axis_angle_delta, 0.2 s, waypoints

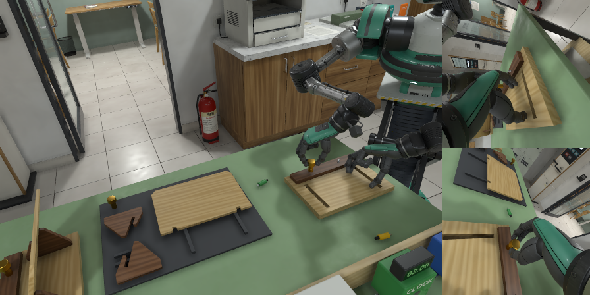R 571 -237 75, 1 -3 -100, 34 -94 3, 19, tips 15 31 124, 24 65 125, 6 66 125, -10 43 56, -22 42 51. L 527 -94 35, 50 -30 -81, 44 90 -6, 67, tips 13 -7 124, 22 -89 125, 7 -89 125, -10 -40 65, -21 -39 59. Base. Camera 1355 -27 665, -68 -48 -55, -53 84 -8

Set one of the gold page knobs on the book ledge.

right position: 0.0 -0.1 0.0; rotation: -0.24 0.56 -0.79 1.2; gripper: 2.1; thumb: 0.0 -0.2 0.0; index: 0.0 0.1 0.0; middle: 0.0 0.1 0.0; ring: 0.0 0.0 0.0; little: 0.1 -0.1 0.1
left position: 0.1 0.1 -0.7; rotation: 0.98 0.09 0.16 0.9; gripper: 6.8; thumb: 0.2 0.1 0.0; index: 0.1 0.1 0.1; middle: 0.0 0.0 0.0; ring: 0.0 0.0 0.0; little: 0.0 0.0 0.0
base: 0.0 0.0 0.0
